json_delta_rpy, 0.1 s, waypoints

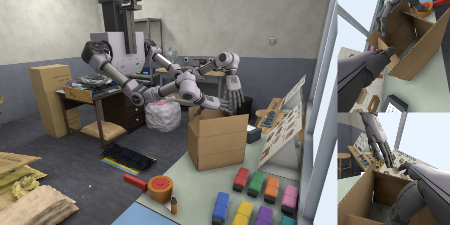R 642 15 270, -12 43 -89, 76 61 19, 96, tips 16 -38 107, 29 132 104, 5 133 105, -19 133 102, -45 125 81. L 647 212 293, -20 24 -95, -58 75 31, 30, tips 56 -104 74, 30 -143 97, 5 -153 102, -20 -145 98, -44 -122 85. Base. Camera 1058 -900 646, -57 75 -35, 80 59 -3

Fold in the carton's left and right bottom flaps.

{"right": {"position": {"x": -5.1, "y": -10.0, "z": 0.0}, "rotation": {"roll": 2.3, "pitch": -2.8, "yaw": -1.9}, "thumb": {"thumb_x": -0.8, "thumb_y": 0.2, "thumb_z": -0.1}, "index": {"index_x": -0.3, "index_y": 0.0, "index_z": 0.0}, "middle": {"middle_x": 0.0, "middle_y": 0.0, "middle_z": -0.1}, "ring": {"ring_x": 0.1, "ring_y": -0.3, "ring_z": 0.3}, "little": {"little_x": -0.2, "little_y": -0.3, "little_z": 0.6}}, "left": {"position": {"x": 14.0, "y": -2.1, "z": -30.0}, "rotation": {"roll": -0.5, "pitch": -0.7, "yaw": -0.1}, "thumb": {"thumb_x": -0.1, "thumb_y": 0.0, "thumb_z": 0.4}, "index": {"index_x": 0.1, "index_y": 0.0, "index_z": 0.0}, "middle": {"middle_x": 0.0, "middle_y": 1.0, "middle_z": 0.5}, "ring": {"ring_x": 0.3, "ring_y": 1.0, "ring_z": 1.0}, "little": {"little_x": 0.2, "little_y": -0.4, "little_z": 0.0}}, "base": {"forward": 0.3, "left": -0.2, "turn_left": 0.0}}
